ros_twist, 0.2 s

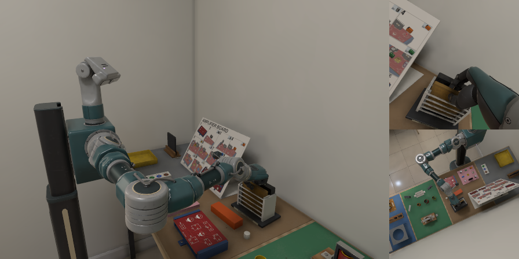R 556 -368 929, 34 20 -92, 94 2 35, 7, tips 15 35 124, 23 57 125, 6 57 125, -10 42 57, -22 42 52. Base. Camera -52 -973 1415, 47 83 -30, 87 -49 0

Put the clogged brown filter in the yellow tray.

twist: {linear: {x: -0.002, y: 0.001, z: 0.081}, angular: {x: 0.00, y: 0.00, z: 0.00}}
gripper: {position: 0.000}
thumb: {thumb_x: 0.000, thumb_y: 0.000, thumb_z: 0.000}
index: {index_x: 0.000, index_y: 0.000, index_z: 0.000}
middle: {middle_x: 0.000, middle_y: 0.000, middle_z: 0.000}
ring: {ring_x: 0.000, ring_y: 0.000, ring_z: 0.000}
little: {little_x: -0.003, little_y: 0.004, little_z: -0.008}
cmd_vel: {linear: {x: 0.000, y: 0.000}, angular: {z: 0.00}}
